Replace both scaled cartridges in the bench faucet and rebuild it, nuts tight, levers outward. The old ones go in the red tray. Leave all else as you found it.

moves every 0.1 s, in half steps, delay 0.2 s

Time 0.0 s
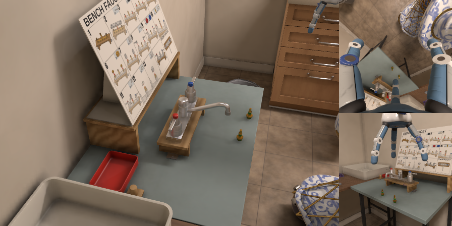C538 R647638558500600501508501400142t500418647i571541647m429541647e713580509

hold
Rt500506500i495497500m505497500
R500498500t500512500i490494500m510494500
Rt500511500i490494500m510494500
Rt500509499i491495499m509495499
Rt500506500i491495500m509495500
Rt500505500i490495500m510495500
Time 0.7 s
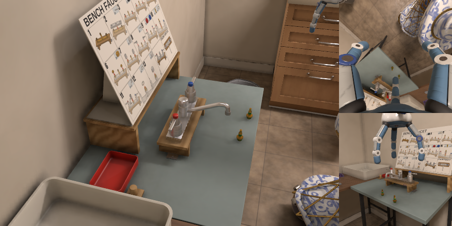C538 R647638558500600501508501400124t500430647i561535647m439535647e713580509

Rt500506500i490494500m510494500
Rt500507500i490494500m510494500 B501501500
Rt500508500i490494500m510494500 B505504497
Rt500508500i490494500m510494500 B512510492
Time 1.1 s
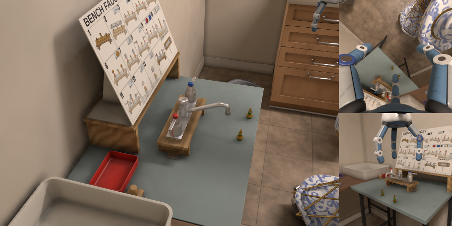C538 R647638558500600501508501400102t500437647i549529647m451529647e713580509

Rt500508500i490494500m510494500 B521517486
Rt500508500i490494500m510494500 B529523481
Rt500509500i489494500m511494500 B536527477
Rt500510500i490494500m510494500 B542531473
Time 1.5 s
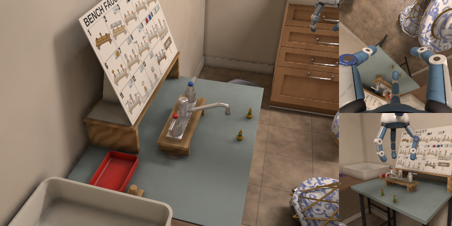C538 R643638554500600501505501400078t500447647i538522647m462522647e708580505

Rt500512500i495497500m505497500 B546534471
Rt500512500i496498500m504498500 B548537470
Ri499499500m501499500 B548537469
Rt500509497i486492495m514492495 B548536469
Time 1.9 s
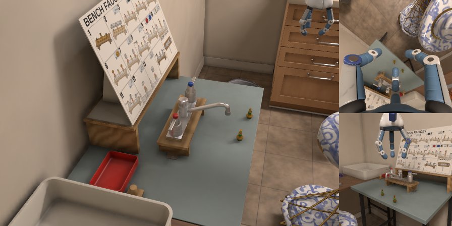C538 R629638544500600501497501400054t500460647i528516647m472516647e691580491

Rt500502500i499500500m501500500 B546535471
Rt500506499i494497498m506497498 B541532473
Rt500501501i506504502m494504502 B535527477
B529522481
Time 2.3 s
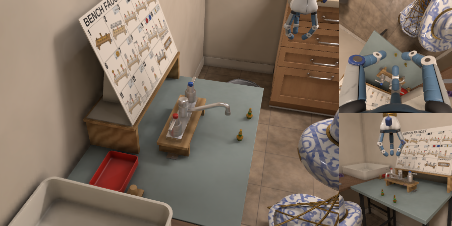C538 R613638535500600501488501401039t500468646i522513645m478513645e670580476

B522517486
B513511492
Ri501500500m499500500
hold
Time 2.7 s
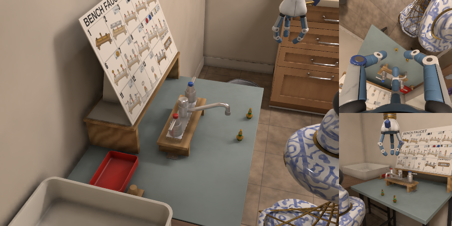C538 R604638530500600501483501401045t500470646i526515647m474515647e656580467

hold
hold
hold
R498500500500502500500
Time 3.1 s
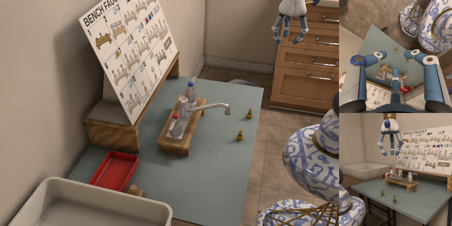C538 R604638530500600501483501401045t500469646i527515647m473515647e655580467

R486498503502508500500
R465496510506518497500
R439498514508530495500
R415504517510540497500
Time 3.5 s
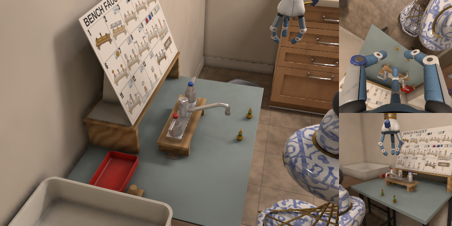C538 R602637531501600502478502402045t500469646i527515647m473515647e654580467

R395510517510548499500
R379520513510556501500
R362536510508562503500e397514535
R356550503507564505500e396524541
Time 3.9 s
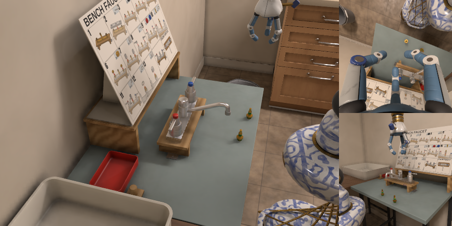C538 R583638534505600508449509415045t500469646i527515647m473515647e640580471

R357564499503564508500e400532545
R362572490499564510500e406540544
R374578485495562511500e416544541
R389576481493556511500e428544538
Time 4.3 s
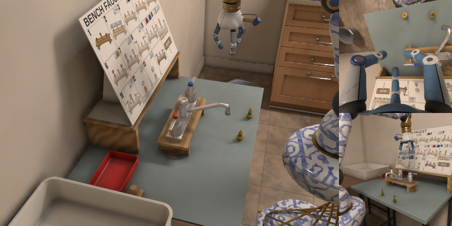C538 R552650535506599509415510448045t500469646i527515647m473515647e616585480

R409568479491550511500e443540534
R432556483493540509500e459534526
R452540487493528507500e472526519
R473522491494516505500e485514512
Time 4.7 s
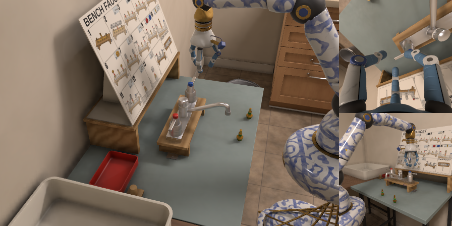C538 R529666531502600503401503485045t500469646i527515647m473515647e600595489

R490508497498508502500
hold
hold
hold
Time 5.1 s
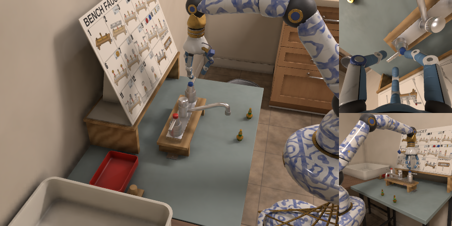C538 R524670529500600500400500497045t500469646i527515647m473515647e595598492

hold
R491512493
R482526484
R482540482
R487548487
R493546493
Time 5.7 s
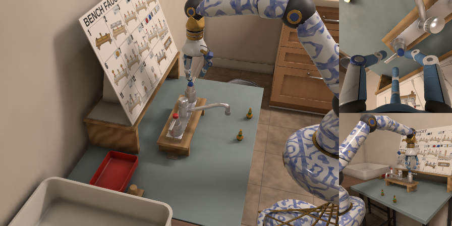C538 R522673528500600500400500496045t500469646i527515647m473515647e594599491

R498534496
R500516500
R500504500
R500500500
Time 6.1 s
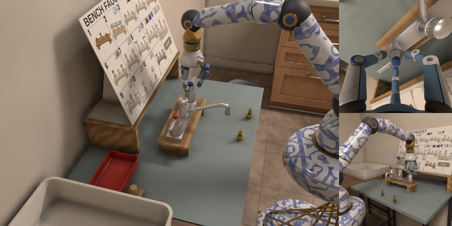C538 R520682526500600500400500496045t500469646i527515647m473515647e591601491

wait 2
R500502500t500504500i496498500m504498500
R498506498
Rt500504500i496498500m504498500
Rt500504500i496498500m504498500
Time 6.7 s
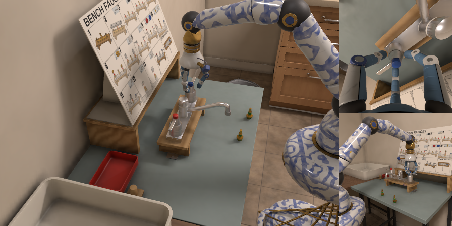C538 R520683526500600500400500496044t500470646i526515647m474515647e591601491

Rt500504500i496498500m504498500
Rt500504500i496498500m504498500
Rt500504500i496497500m504497500
Rt500504500i496497500m504497500
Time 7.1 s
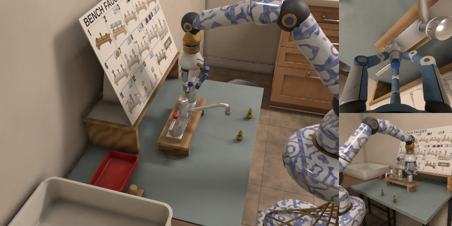C538 R520684526500600500400500496033t500476646i521512647m479512647e591602491

Rt500504500i496497500m504497500
Rt500502500i496498500m504498500
Rt500499500i499500500m505498500
R500498500t500503499i495497498m504498498
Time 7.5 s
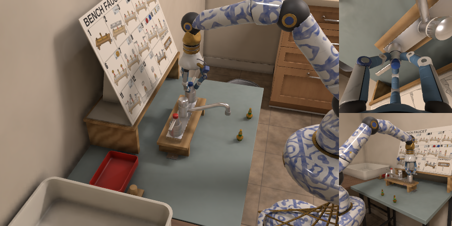C538 R520684526500600500400500496024t500480646i517510647m483509647e591602491

R500490500t500509496i488493494m511494494
R500476502t500512495i485492492m513493492
R500452502500508500500
R502434504500518500500
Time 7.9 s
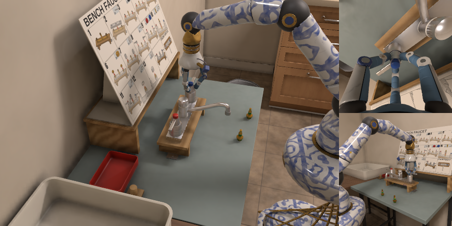C538 R520683526500600500400500496021t500480646i517509647m485508647e591602491

R511442513500528500500t500511495i485492491m514492492
R521464526500534498500t500512494i483491490m516491490
R530502541500538498500t500514493i481490489m518490489
R539538550500538500500
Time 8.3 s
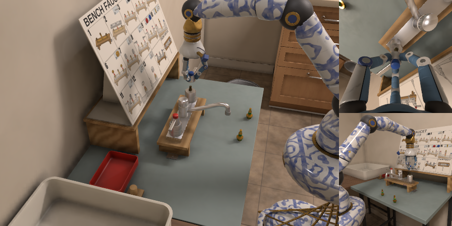C538 R521671527500600500400500509019t500482646i516508646m485508646e593600490

R544564554500538500500t500513494
R541576550500538500500
R537584548500538500500
R537584546500538500500
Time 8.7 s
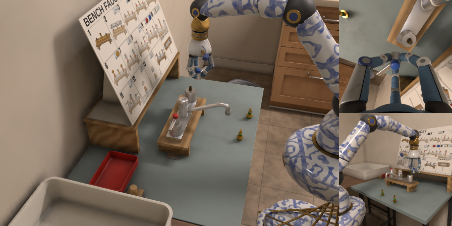C538 R529678537500600500407500536019t500482646i515508646m485508646e595599493

R537584544500538500500
R532580541502538500500
R526568534502538500500
R521552524500536498500
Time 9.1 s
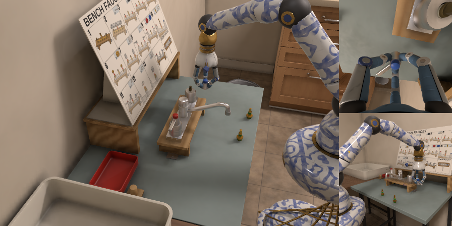C538 R537696547500600499421500561019t500482646i515508646m485508646e594603498

R511526513500522500500
R502508504
hold
hold
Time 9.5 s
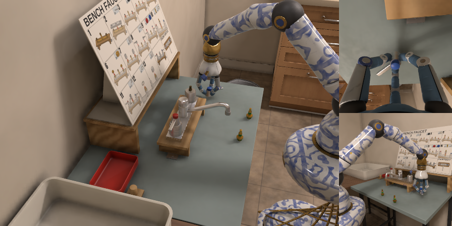C538 R541708553500600500438500579019t500482646i515508646m485508646e591607502

hold
R502514500500500498500
R502528500
R500530500502500496500
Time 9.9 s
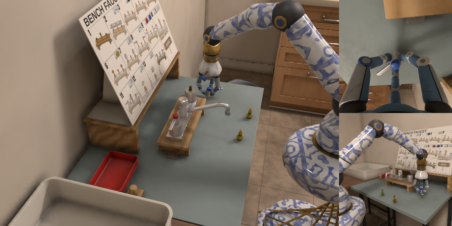C538 R541708553500600500438500579019t500482646i515508646m485508646e591607502

R500522500
R500510498
R500502500
hold
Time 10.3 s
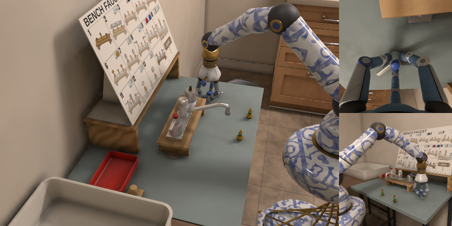C538 R541714553502600501438501579019t500482646i515508646m485508646e589609502

hold
R500502500t500510496i486493493m514492492
R500504500t500503499i495498498m505497498
R500502500t500499500i501500500m499500500
Rt500499500i501501500m499501500
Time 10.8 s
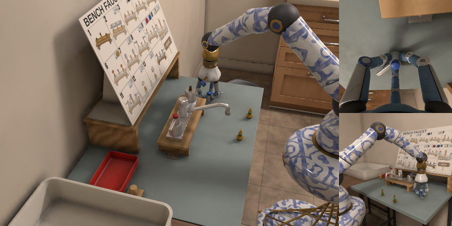C538 R541714553502600501438501579019t500482646i515508646m485508646e589610502

Rt500498500i501501500m498501500
Rt500498500i502501500m498501500
R500498500t500494500i505503500m494504500
R500492500t500489500i510506500m489507500
R500470498t500484500i514508500m486509500
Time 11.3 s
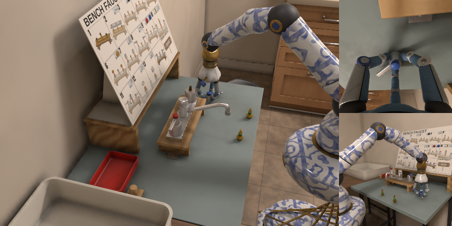C538 R541714553502600501438501579024t500479646i518509646m483509646e589610503

R498446496500502500500t500489500i511507500
R491432489500514500500t500494500
R484430482500526500500
R479432474500532500500
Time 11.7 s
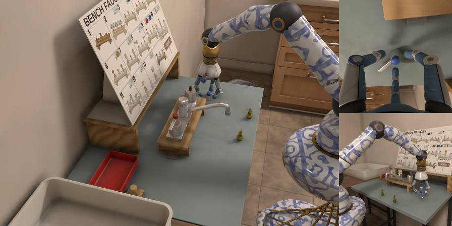C538 R541708552502600501439501579053t500464646i530516646m470517646e590607501

R477436468500534500500
R470440463500536500500
R468444459500536500500
R463450456500534500500
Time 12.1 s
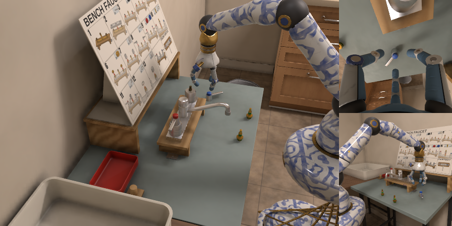C538 R537693547501600501458500591058t500463646i532518646m468519646e592602495

R461456452500534500500
R461466450498534500500
R461476450498534500500
R465494455500534500500
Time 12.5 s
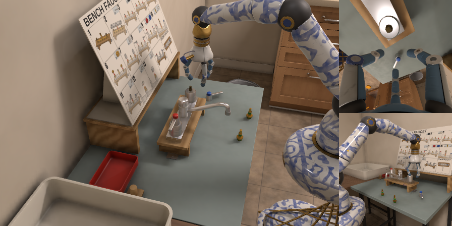C538 R529682537501600501484499599058t500463646i532519646m467519646e591601488

R470514463500534500500
R481534476500534500500
R491546487500532500500
R495544494500528500500
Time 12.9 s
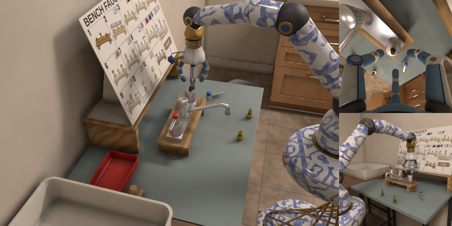C538 R521680527501600500510500600058t500463646i532519646m467519646e587602483

R500538500500522500500
R500522502500512502500
hold
hold
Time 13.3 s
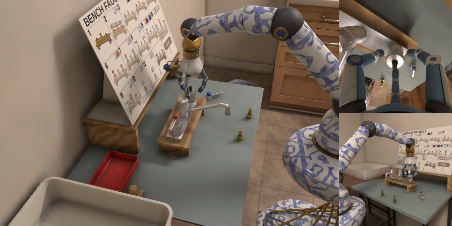C538 R520690526501600500530500595058t500463646i532519646m468519646e584605482

R500498500500500500500
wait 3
R500502498t500504500i496498500m504498500
R500502496
Rt500504500i496498500m504498500
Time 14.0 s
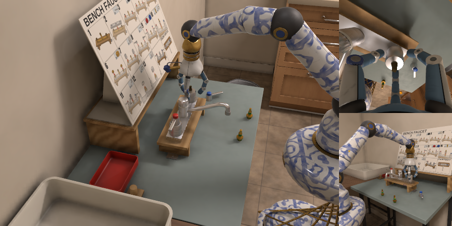C538 R520690526500600500532500595058t500463646i532519646m468519646e584605482

Rt500504500i496498500m504498500
Rt500504500i496498500m504498500
Rt500504500i496498500m504498500
Rt500504500i496498500m504498500
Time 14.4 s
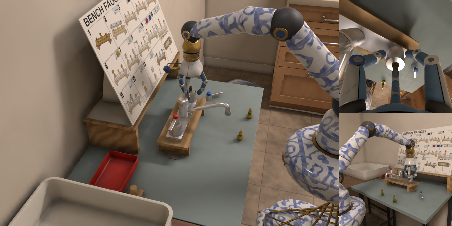C538 R520691525500600500532500595049t500468646i528516646m472517646e584605482

Rt500504500i496498500m504497500
Rt500502499i497498499m503498499
R500496500500502500500t500507497i491494496m509494496
R500472500500510500500t500512495i485491493m515491493
R500442500500520500500t500513496i484491493m516491493
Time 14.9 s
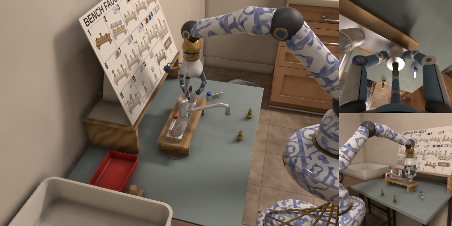C538 R520691525500600500532500595042t500471646i525515647m475515647e584605482

R502418500500528500500t500512496
R502410500500532498500
R504426500498532498500
R512452501498532498500
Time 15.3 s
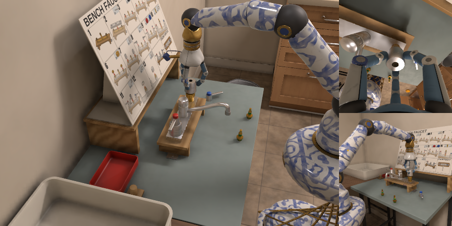C538 R520677525500600500547500588039t500472646i524514646m476514646e586602481

R534490498500532500500
R558520494502530500500
R574544492500530498500
R576562494500532498500
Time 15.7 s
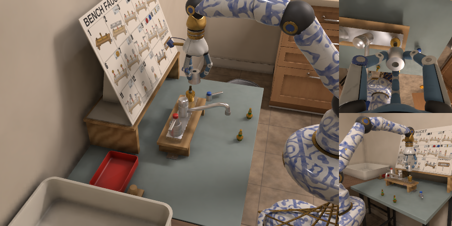C538 R525670525500600500567500574039t500472646i524514646m476514646e590599479

R574572494500532498500
R570574493500532500500
R562580494502532500500
R554584494502532498500
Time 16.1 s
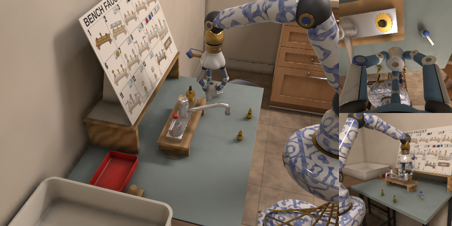C538 R541684523500600500583500556039t500472646i524514646m476514646e598592475

R540584496500532498500
R530580499500530500500
R516560500500524500500
R506540499500516500500
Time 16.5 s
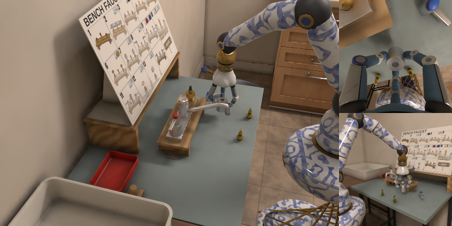C538 R552703522500600500594500534039t500472646i524514646m476514646e598592474

R500520500500508500500
hold
hold
hold
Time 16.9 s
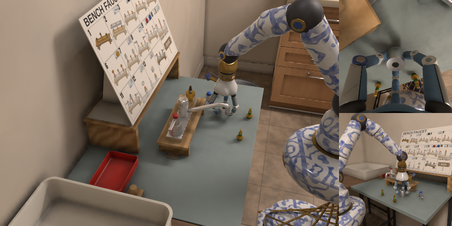C538 R553710522500600500597500524039t500473646i524514646m476514646e593595475

hold
Rt500506498i492496497m508495497
R500502500t500501500i499500500m501500500
R500500500t500499500i501500500m499500500
Rt500498500i501500500m499501500
Rt500498500i502501500m498501500
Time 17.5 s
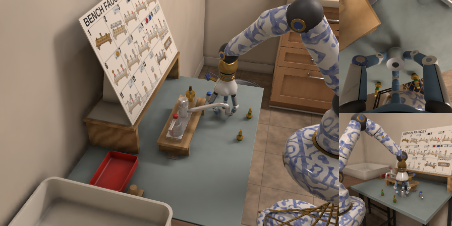C538 R553710522500600500597500525042t500471646i525515646m475515646e593595475

Rt500497500i502501500m498501500
R500498500t500497500i503502500m497502500
R500492500500502500500t500497500
R498466500500508500500t500498500i502501500m498501500
R492438501500516500500
R480416500500524500500t500499500
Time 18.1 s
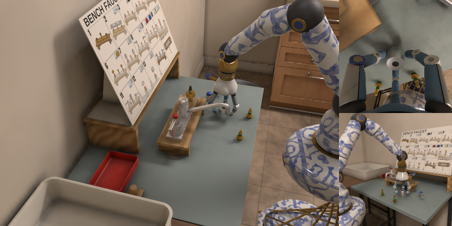C538 R553709522500600500597500523050t500467646i528517646m471517646e594595475

R462406502500530498500
R448408505500534498500
R436414507500534498500
R424424506500534500500
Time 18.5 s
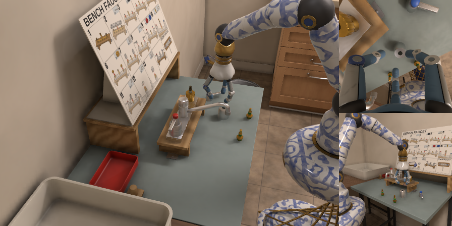C538 R547690523500600500600500504052t500466646i529517646m471517646e599592471

R416438507500534500500
R416468507498534500500i501500500
R424502508498534500500
R444544506500534500500
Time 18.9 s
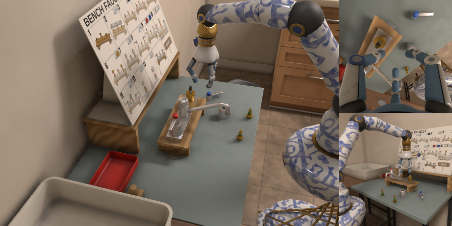C538 R531675524500600501598500478052t500466646i529517646m471517646e592596471

R464572504500532500500
R482572502500528500500
R496556500500522502500
R502530500500514502500
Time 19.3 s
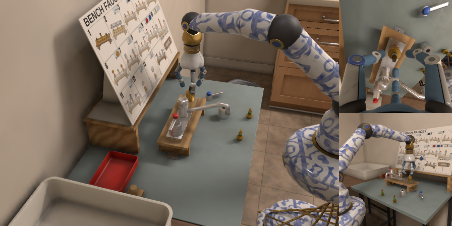C538 R520685525501600500589499455052t500466646i530517646m471517646e581606473

R502510500
hold
hold
hold
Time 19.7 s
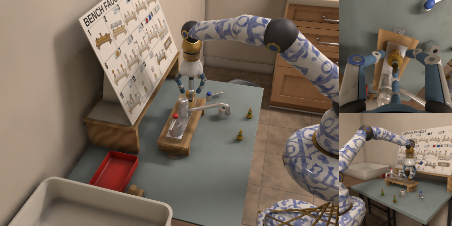C538 R520691525500600500585500448052t500466646i530517646m471517646e578609473

R498502500t500504500i496498500m504497500
R498506502
Rt500504500i496498500
Rt500504500i496498500m504498500
Rt500504500i496498500m504498500
Rt500504500i496498500m504498500
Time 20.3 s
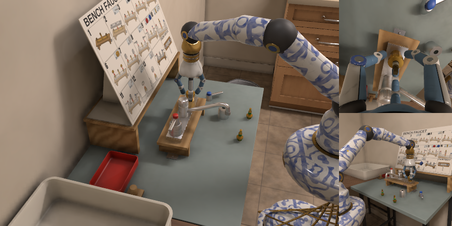C538 R520692525500600500585500448044t500470646i527515646m474515646e578609473

Rt500504500i496498500m504498500
Rt500504500i496498500m504498500
Rt500504500i496498500m501500500
R500500500500492500500t500500501i499500500m501499500
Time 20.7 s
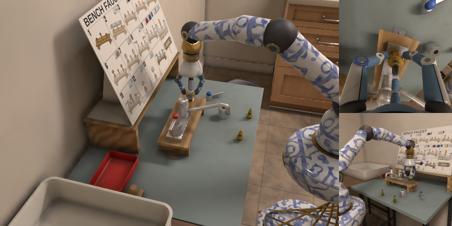C538 R520692525500600500585500448035t500474646i522513646m478513647e578609473

R500500500500454500500t500508497i489494495m512493495
R500500500500414502500t500516492i480488488m522487488
R500498500500396502500t500517492i479486488m523488488
R500496500500392502500t500518491i478485487m525488486
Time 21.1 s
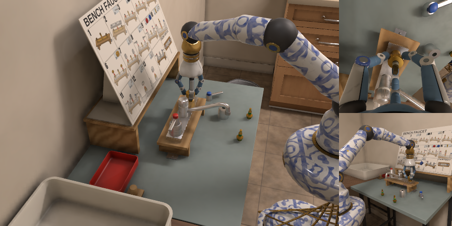C538 R520692525500600500592500461032t500476647i521513647m478511647e579609474

R500496500500390502500t500520490i476484485m527487484
R502496502500390502500i475483484m528487483
R500496502500392502500
R500496502500392502500
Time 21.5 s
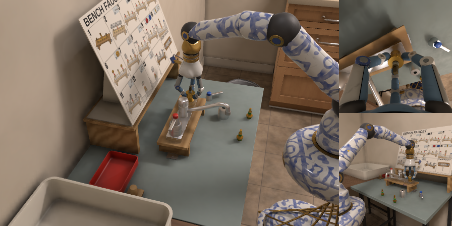C538 R520692525500600500592500539030t500478646i519512646m480511646e581606478

R500496502500392502500
R500496502500390502500
R500496502498392502500
R500494502498392502500
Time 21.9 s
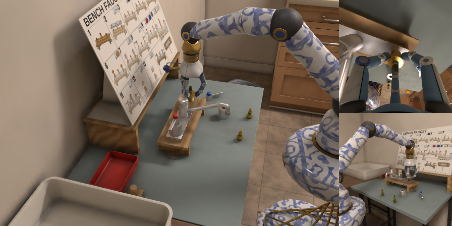C538 R520692525500600500535499594029t500477646i520512646m480510646e584605482

R500494502500392502500
R500494500500392502500
R500494500500392502500
R500494502500392502500
